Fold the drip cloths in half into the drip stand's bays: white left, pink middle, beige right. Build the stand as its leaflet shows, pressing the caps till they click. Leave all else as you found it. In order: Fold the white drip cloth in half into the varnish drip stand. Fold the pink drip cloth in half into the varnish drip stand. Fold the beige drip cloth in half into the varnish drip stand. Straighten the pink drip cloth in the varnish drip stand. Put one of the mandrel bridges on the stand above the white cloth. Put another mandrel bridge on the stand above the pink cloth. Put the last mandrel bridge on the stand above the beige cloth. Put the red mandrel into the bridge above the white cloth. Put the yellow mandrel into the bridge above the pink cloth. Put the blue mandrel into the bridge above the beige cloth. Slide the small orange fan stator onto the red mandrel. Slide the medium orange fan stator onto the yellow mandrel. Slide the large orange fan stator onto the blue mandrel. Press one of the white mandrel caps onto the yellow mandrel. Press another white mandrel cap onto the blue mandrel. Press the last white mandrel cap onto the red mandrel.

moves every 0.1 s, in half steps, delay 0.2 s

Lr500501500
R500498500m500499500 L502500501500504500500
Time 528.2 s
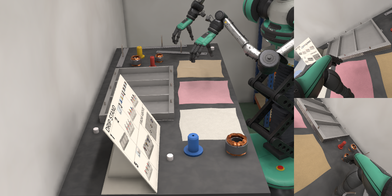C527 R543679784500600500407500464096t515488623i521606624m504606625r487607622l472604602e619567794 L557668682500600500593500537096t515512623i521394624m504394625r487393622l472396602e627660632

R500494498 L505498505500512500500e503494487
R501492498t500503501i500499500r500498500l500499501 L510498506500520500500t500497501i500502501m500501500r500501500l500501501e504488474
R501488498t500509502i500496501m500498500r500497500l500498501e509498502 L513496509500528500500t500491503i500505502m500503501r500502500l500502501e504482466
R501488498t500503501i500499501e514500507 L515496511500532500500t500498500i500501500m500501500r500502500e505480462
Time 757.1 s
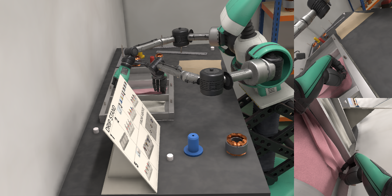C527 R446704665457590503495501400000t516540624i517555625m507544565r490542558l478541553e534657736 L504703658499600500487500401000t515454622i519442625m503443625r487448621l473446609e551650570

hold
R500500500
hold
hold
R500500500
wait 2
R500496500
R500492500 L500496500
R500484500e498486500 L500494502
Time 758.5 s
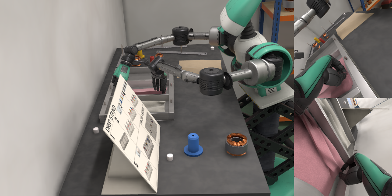C527 R446700665457590503495501400000t516540624i517555625m507544565r490542558l478541553e534654736 L504702658499600500487500401000t515454622i519442625m503442625r487447621l473446609e551649570

R502480501 L500490506
R502482508 L500492508
R501486512 L501494512
R502490516 L501494512
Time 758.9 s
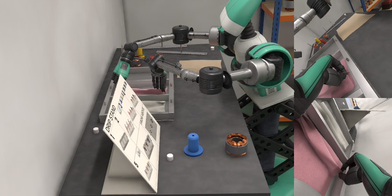C527 R447696665457590503495501400000t515540624i517555625m507544565r490542558l478541553e534653737 L504700659499600500487500401000t515454622i519442625m503442625r487448621l473446609e551649571

R503494518 L501496512
R502496516 L502498510
R501496512 L501498506
hold
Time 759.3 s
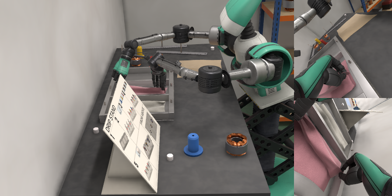C527 R447695668457590503495501400000t515540624i517555625m507544565r490542558l478541553e535653739 L504699662499600500487500401000t515454622i519442625m503442625r487448621l473446609e550649573

hold
hold
hold
R501490496 L500490500
R503480489500500502500 L500480498e500486502
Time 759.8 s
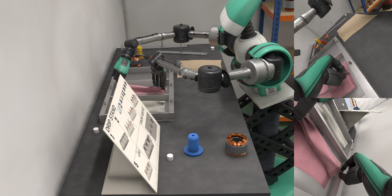C527 R447694670457590503495501400000t515540624i517555625m507544565r490542558l478541553e535653739 L504699662499600500487500401000t515454622i519442625m503442625r487448621l473446609e550648573

R504466484 L499468496e502480500
R504458483 L499460496e502480500
R502454485 L500454498e500482502
R504452491 L500452500e501478504
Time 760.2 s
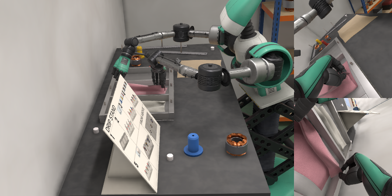C527 R447689667456590503495501400000t515540624i517555625m507544565r490542558l478541553e535650738 L504694662499600500487500401000t515454622i519442625m503442625r487448621l473446609e550645573

R503450497 L501452504500498498500
R505450503 L501452506500496498500
R503448505498498499500 L500452508500496500500
R501450506 L501452510500496500500
